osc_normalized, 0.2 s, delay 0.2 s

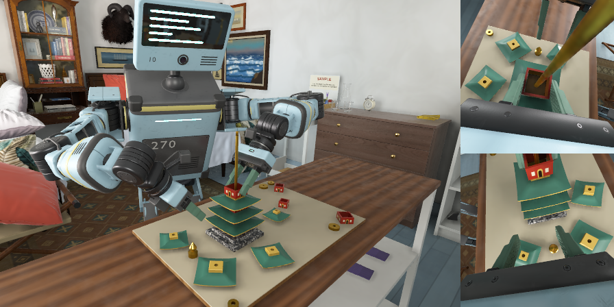R 574 -58 126, -24 62 -75, 93 36 0, 65. L 551 76 159, 24 -62 -75, -93 -35 0, 44. Base. Camera 1223 -213 477, -89 35 -29, 37 93 2

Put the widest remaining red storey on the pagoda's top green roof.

[0.000, 0.000, 0.000, 0.000, 0.000, 0.000, -0.18, 0.003, 0.003, -0.007, 0.000, 0.000, 0.000, 0.31, 0.000, 0.000, 0.000]
